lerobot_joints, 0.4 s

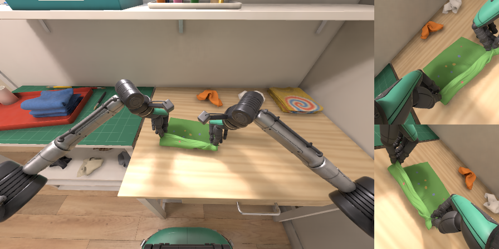R joints 47 39 -42 123 43 -96 44, 451 -106 56, -23 0 -97, 95 21 -23, 0, tips 16 42 124, 22 53 126, 2 49 126, -13 47 122, -28 49 109. L joints 56 39 -46 113 52 -90 34, 488 99 64, -25 0 -97, -91 35 23, 0, tips 15 -44 124, 22 -51 126, 2 -47 125, -12 -46 122, -27 -49 109. Torso joints 192. Base. Head 0 36. Camera 169 0 458, 68 0 -73, 0 -100 0
{"right_j1.pos": 47.0, "right_j2.pos": 39.5, "right_j3.pos": -42.0, "right_j4.pos": 123.0, "right_j5.pos": 43.2, "right_j6.pos": -95.7, "right_j7.pos": 43.8, "right_grip.pos": 0, "right_thumb_x.pos": 15.5, "right_thumb_y.pos": 41.5, "right_thumb_z.pos": 124.2, "right_index_x.pos": 22.2, "right_index_y.pos": 53.0, "right_index_z.pos": 126.5, "right_middle_x.pos": 1.7, "right_middle_y.pos": 48.6, "right_middle_z.pos": 126.5, "right_ring_x.pos": -12.6, "right_ring_y.pos": 46.7, "right_ring_z.pos": 122.0, "right_little_x.pos": -28.0, "right_little_y.pos": 48.7, "right_little_z.pos": 108.7, "left_j1.pos": 55.6, "left_j2.pos": 39.1, "left_j3.pos": -46.2, "left_j4.pos": 113.0, "left_j5.pos": 52.1, "left_j6.pos": -89.5, "left_j7.pos": 34.5, "left_grip.pos": 0, "left_thumb_x.pos": 15.0, "left_thumb_y.pos": -43.7, "left_thumb_z.pos": 123.6, "left_index_x.pos": 21.8, "left_index_y.pos": -51.4, "left_index_z.pos": 126.0, "left_middle_x.pos": 2.3, "left_middle_y.pos": -46.7, "left_middle_z.pos": 125.3, "left_ring_x.pos": -12.4, "left_ring_y.pos": -46.4, "left_ring_z.pos": 121.6, "left_little_x.pos": -27.4, "left_little_y.pos": -49.0, "left_little_z.pos": 109.3, "t1.pos": 192.3, "forward.pos": 0.0, "left.pos": 0.0, "turn_left.pos": 0.0, "pan.pos": 0.0, "tilt.pos": 36.0}

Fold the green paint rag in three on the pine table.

{"right_j1.pos": 48.9, "right_j2.pos": 36.9, "right_j3.pos": -42.4, "right_j4.pos": 115.5, "right_j5.pos": 46.1, "right_j6.pos": -96.5, "right_j7.pos": 40.5, "right_grip.pos": 0, "right_thumb_x.pos": 18.9, "right_thumb_y.pos": 72.2, "right_thumb_z.pos": 108.4, "right_index_x.pos": 18.8, "right_index_y.pos": 30.3, "right_index_z.pos": 116.3, "right_middle_x.pos": 4.7, "right_middle_y.pos": 38.0, "right_middle_z.pos": 120.3, "right_ring_x.pos": -12.6, "right_ring_y.pos": 46.7, "right_ring_z.pos": 122.0, "right_little_x.pos": -27.7, "right_little_y.pos": 49.6, "right_little_z.pos": 108.7, "left_j1.pos": 58.6, "left_j2.pos": 34.4, "left_j3.pos": -47.3, "left_j4.pos": 101.4, "left_j5.pos": 54.4, "left_j6.pos": -89.8, "left_j7.pos": 29.3, "left_grip.pos": 0, "left_thumb_x.pos": 18.8, "left_thumb_y.pos": -72.6, "left_thumb_z.pos": 108.3, "left_index_x.pos": 18.9, "left_index_y.pos": -31.5, "left_index_z.pos": 116.6, "left_middle_x.pos": 4.5, "left_middle_y.pos": -38.1, "left_middle_z.pos": 120.4, "left_ring_x.pos": -12.4, "left_ring_y.pos": -46.4, "left_ring_z.pos": 121.7, "left_little_x.pos": -27.9, "left_little_y.pos": -48.7, "left_little_z.pos": 109.1, "t1.pos": 192.3, "forward.pos": 0.0, "left.pos": 0.1, "turn_left.pos": 0.0, "pan.pos": 0.1, "tilt.pos": 36.0}
